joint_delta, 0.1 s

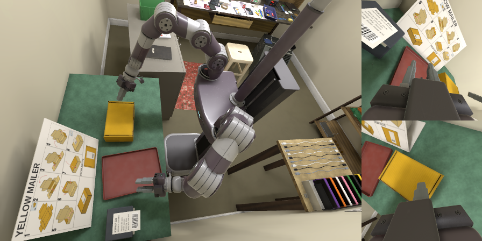R joints 4 50 13 98 -80 -29 43, 551 -114 147, 40 45 -80, 64 -76 -10, 0. L joints 48 54 47 91 -52 -81 31, 445 355 119, 95 -10 -28, 10 -76 64, 31. Torso joints 781. Base. Camera 439 466 946, -24 -46 -85, -97 12 21

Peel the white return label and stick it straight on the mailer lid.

R500501500499501500500501 L606551457469405499686495 B500500500
